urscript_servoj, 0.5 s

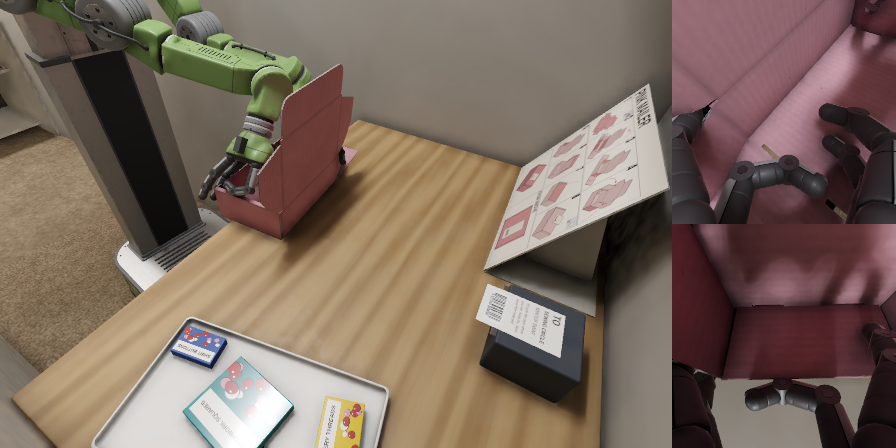R joints -31 37 22 17 -2 -110 57, 590 -63 852, 16 -61 -77, 97 24 1, 126, tips 18 -75 146, 18 78 144, -18 -22 106, -18 -74 146. L joints 10 -17 46 58 58 -59 35, 606 161 838, 68 -40 -61, -61 -77 -17, 88, tips 18 37 140, 18 -67 145, -18 22 98, -18 47 146. Torso joints 751. Base. Camera 1096 -363 1318, -46 57 -68, 76 64 3
servoj([-0.5483, 0.6497, 0.3920, 0.3010, -0.0300, -1.9217, 0.9999]) # right
rq_move(0) # right
set_thumb([0.018, -0.075, 0.146]) # right
set_index([0.018, 0.078, 0.144]) # right
set_middle([-0.018, -0.022, 0.106]) # right
set_ring([-0.018, -0.074, 0.146]) # right
servoj([0.1788, -0.3046, 0.7966, 1.0139, 1.0140, -1.0301, 0.6160]) # left
rq_move(77) # left
set_thumb([0.018, 0.037, 0.140]) # left
set_index([0.018, -0.067, 0.145]) # left
set_middle([-0.018, 0.022, 0.098]) # left
set_ring([-0.018, 0.047, 0.146]) # left
set_torso([0.751])
set_base([0.000, 0.000, 0.0000])

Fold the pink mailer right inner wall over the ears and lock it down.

servoj([-0.5017, 0.5071, 0.6273, 0.3506, 0.1647, -2.0133, 0.9468]) # right
set_thumb([0.018, -0.073, 0.146]) # right
set_index([0.018, 0.076, 0.145]) # right
set_middle([-0.018, -0.022, 0.107]) # right
set_ring([-0.018, -0.074, 0.147]) # right
servoj([0.1703, -0.3047, 0.7749, 1.0070, 0.9856, -1.0082, 0.5808]) # left
rq_move(108) # left
set_thumb([0.018, 0.038, 0.140]) # left
set_index([0.018, -0.061, 0.147]) # left
set_ring([-0.018, 0.057, 0.146]) # left
set_torso([0.749])
set_base([0.000, 0.000, 0.0001])
